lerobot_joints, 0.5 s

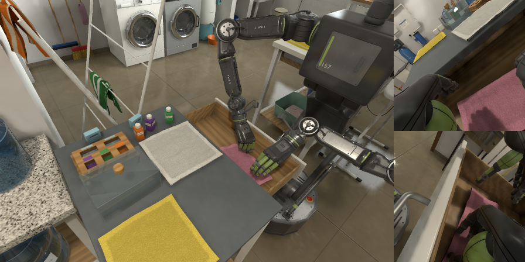R joints 86 37 -144 104 31 -1 36, 350 -131 739, -1 0 -100, 19 98 0, 23, tips 15 20 124, 15 72 125, 6 43 74, -10 40 66, -21 39 60. L joints 40 26 -85 113 -5 -79 82, 412 10 805, 19 -7 -98, -97 13 -20, 96, tips 15 11 124, 21 -104 125, 4 -104 126, -12 -105 122, -28 -100 105. Torso joints 448. Base. Camera 982 232 1495, -48 -53 -70, -78 62 6
{"right_j1.pos": 86.2, "right_j2.pos": 37.1, "right_j3.pos": -144.0, "right_j4.pos": 103.7, "right_j5.pos": 30.8, "right_j6.pos": -0.7, "right_j7.pos": 35.8, "right_grip.pos": 24, "right_thumb_x.pos": 14.9, "right_thumb_y.pos": 20.2, "right_thumb_z.pos": 124.4, "right_index_x.pos": 15.2, "right_index_y.pos": 72.2, "right_index_z.pos": 125.5, "right_middle_x.pos": 6.2, "right_middle_y.pos": 43.3, "right_middle_z.pos": 74.2, "right_ring_x.pos": -9.8, "right_ring_y.pos": 40.1, "right_ring_z.pos": 66.1, "right_little_x.pos": -21.4, "right_little_y.pos": 39.3, "right_little_z.pos": 59.6, "left_j1.pos": 40.4, "left_j2.pos": 26.5, "left_j3.pos": -84.6, "left_j4.pos": 113.4, "left_j5.pos": -4.9, "left_j6.pos": -78.8, "left_j7.pos": 82.1, "left_grip.pos": 100, "left_thumb_x.pos": 14.9, "left_thumb_y.pos": 10.6, "left_thumb_z.pos": 123.5, "left_index_x.pos": 20.9, "left_index_y.pos": -104.1, "left_index_z.pos": 124.8, "left_middle_x.pos": 4.1, "left_middle_y.pos": -103.8, "left_middle_z.pos": 125.7, "left_ring_x.pos": -12.2, "left_ring_y.pos": -104.7, "left_ring_z.pos": 121.8, "left_little_x.pos": -27.5, "left_little_y.pos": -99.9, "left_little_z.pos": 104.6, "t1.pos": 448.0, "forward.pos": 0.0, "left.pos": 0.0, "turn_left.pos": 0.0}

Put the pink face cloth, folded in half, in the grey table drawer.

{"right_j1.pos": 85.5, "right_j2.pos": 36.4, "right_j3.pos": -143.4, "right_j4.pos": 103.2, "right_j5.pos": 31.0, "right_j6.pos": -1.1, "right_j7.pos": 36.0, "right_grip.pos": 10, "right_thumb_x.pos": 14.8, "right_thumb_y.pos": 27.9, "right_thumb_z.pos": 124.5, "right_index_x.pos": 15.1, "right_index_y.pos": 62.2, "right_index_z.pos": 125.7, "right_middle_x.pos": 6.1, "right_middle_y.pos": 43.3, "right_middle_z.pos": 74.3, "right_ring_x.pos": -9.9, "right_ring_y.pos": 40.1, "right_ring_z.pos": 66.2, "right_little_x.pos": -21.1, "right_little_y.pos": 39.5, "right_little_z.pos": 59.5, "left_j1.pos": 40.4, "left_j2.pos": 26.4, "left_j3.pos": -84.6, "left_j4.pos": 113.4, "left_j5.pos": -4.8, "left_j6.pos": -78.8, "left_j7.pos": 82.1, "left_grip.pos": 100, "left_thumb_x.pos": 15.5, "left_thumb_y.pos": 9.7, "left_thumb_z.pos": 123.8, "left_index_x.pos": 20.8, "left_index_y.pos": -104.1, "left_index_z.pos": 124.9, "left_middle_x.pos": 4.2, "left_middle_y.pos": -103.3, "left_middle_z.pos": 125.6, "left_ring_x.pos": -12.1, "left_ring_y.pos": -104.9, "left_ring_z.pos": 121.7, "left_little_x.pos": -28.3, "left_little_y.pos": -103.1, "left_little_z.pos": 102.5, "t1.pos": 447.9, "forward.pos": -0.1, "left.pos": 0.0, "turn_left.pos": 0.0}
